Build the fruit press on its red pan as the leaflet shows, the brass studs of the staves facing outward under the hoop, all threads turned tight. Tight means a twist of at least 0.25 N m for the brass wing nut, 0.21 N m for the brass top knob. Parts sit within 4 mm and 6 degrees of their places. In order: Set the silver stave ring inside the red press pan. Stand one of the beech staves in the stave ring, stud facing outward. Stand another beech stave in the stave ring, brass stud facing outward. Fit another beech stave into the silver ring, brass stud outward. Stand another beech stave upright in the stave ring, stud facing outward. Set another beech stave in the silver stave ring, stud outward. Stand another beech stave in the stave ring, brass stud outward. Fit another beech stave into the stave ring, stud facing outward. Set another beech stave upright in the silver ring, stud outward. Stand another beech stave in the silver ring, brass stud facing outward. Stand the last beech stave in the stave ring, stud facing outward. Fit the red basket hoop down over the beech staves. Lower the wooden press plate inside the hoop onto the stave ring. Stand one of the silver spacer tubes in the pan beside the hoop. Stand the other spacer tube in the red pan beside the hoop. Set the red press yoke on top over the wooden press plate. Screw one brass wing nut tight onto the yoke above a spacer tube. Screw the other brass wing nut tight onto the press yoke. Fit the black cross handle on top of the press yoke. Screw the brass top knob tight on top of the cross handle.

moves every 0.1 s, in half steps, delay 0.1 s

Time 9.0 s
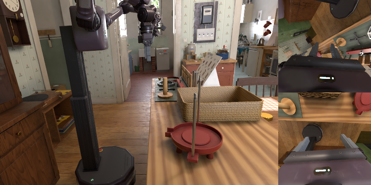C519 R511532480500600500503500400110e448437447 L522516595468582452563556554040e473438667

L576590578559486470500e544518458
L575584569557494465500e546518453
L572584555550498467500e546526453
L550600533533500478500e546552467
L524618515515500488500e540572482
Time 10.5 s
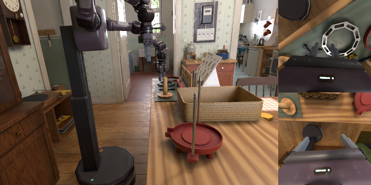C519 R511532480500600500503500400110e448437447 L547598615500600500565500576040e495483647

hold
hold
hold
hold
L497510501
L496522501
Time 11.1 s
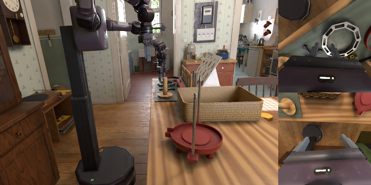C519 R511532480500600500503500400110e448437447 L547598615500600500565500576040e495483647

L496536501
L497544501
L498538499
L497526501
L497512501
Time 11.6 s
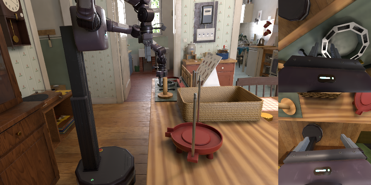C519 R511532480500600500503500400110e448437447 L547608615500600500565500576040e495490643

hold
hold
L497498501500502500460
hold
hold
hold
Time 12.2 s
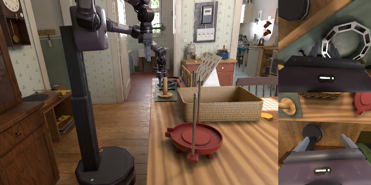C519 R511532480500600500503500400110e448437447 L547609615500600500566500575040e495491642

hold
hold
hold
hold
L495496502
L496484501
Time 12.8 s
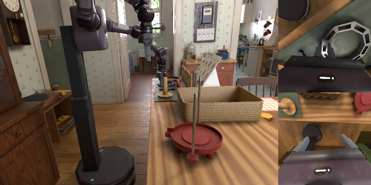C519 R511532480500600500503500400110e448437447 L547609615500600500566500575018e495491642

L492468497
L478450486501506498500
L459436471501516498500
L443424457501522498500
L434418447502526501500
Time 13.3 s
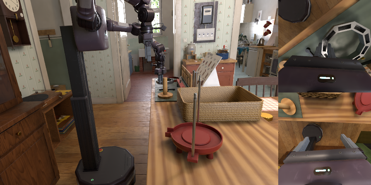C519 R511532480500600500503500400110e448437447 L542600611500600499570500571018e495484648

L427418442502532501500
L426420440500540500500
L424426439500550500500e502446488
L425430437500556500500
L429436443500550500500
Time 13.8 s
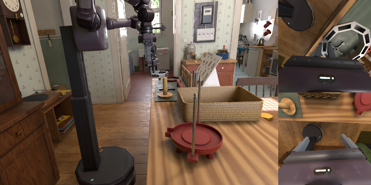C519 R511532480500600500503500400110e448437447 L522578595500600499590500543018e494469652

L439444451500540500500
L453460466500528500500
L471474479500516500500
L486486493
hold
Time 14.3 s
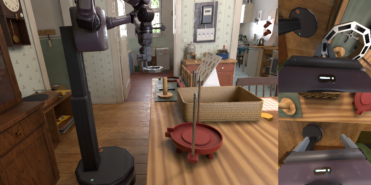C519 R511532480500600500503500400110e448438447 L508566583500600500599500510018e494461647

L497498501499500497500
hold
hold
L497496501501500498500
B502496495
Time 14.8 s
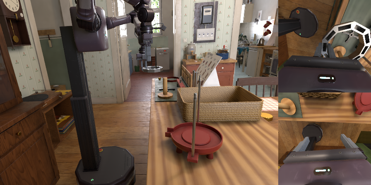C519 R511532480500600500503500400110e448438447 L507565583500600500600500510018e494461647

B506488487
B511480478
B516472469
B519464461
L501498492 B522458455
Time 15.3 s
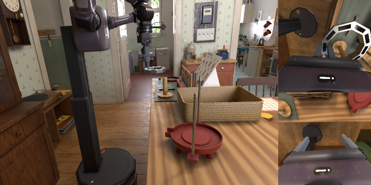C519 R509531468500600499497499400110e445438437 L513565570500600499600500503018e504461633

B524453449
B526449444
B527446442
B527444440
B527444439
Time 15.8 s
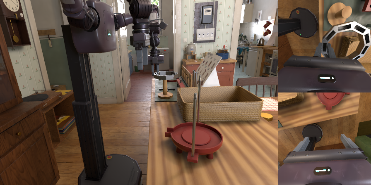C519 R500532416500600500475500403110e427438398 L526565515500600500598500481018e533461574

B527445440
R495498502 B527447443
L498496506499500497500 B525450446
B523455451
B520461457
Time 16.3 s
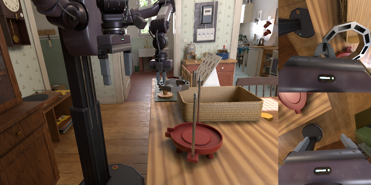C519 R480532373500600500456500410110e409438374 L526565465500600500592500461018e545461528

B517468465
L500498506 B513476473
B509484481
B505491490
hold
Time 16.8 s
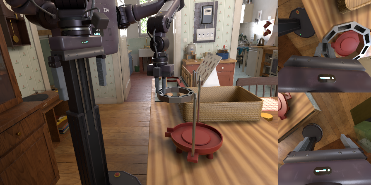C519 R464532349500600500445500417110e394438359 L521566434500600500587500450018e548461496

hold
hold
hold
hold
hold
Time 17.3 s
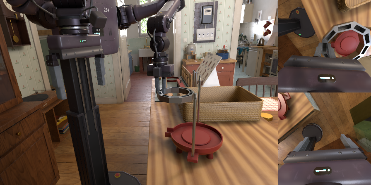C519 R464532350500600500444500417110e393438359 L521565434500600500586500450018e548461494

hold
hold
hold
L506502494
L514512478498504499500
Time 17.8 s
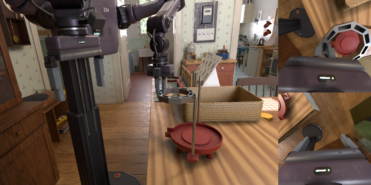C519 R464532349500600500444500417110e393438359 L521566433500600500586500450018e548461494

L527524459499508497500
L540536446499512497500
L550556441499514497500
L554572445499514497500e480544442
L549574458499512497500e477544445
